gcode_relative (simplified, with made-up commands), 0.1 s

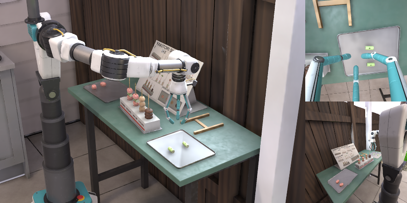R 483 -446 114, -1 1 -100, -47 -88 0, 34, tips 0 -23 199, 20 11 199, -21 11 200. Base. Camera -357 -2137 1156, 35 82 -45, 92 -40 -1

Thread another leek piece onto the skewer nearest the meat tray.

G91 G1 X5.1 Y-13.7 Z-13.5 A0.0 B0.0 C0.0 S33.9
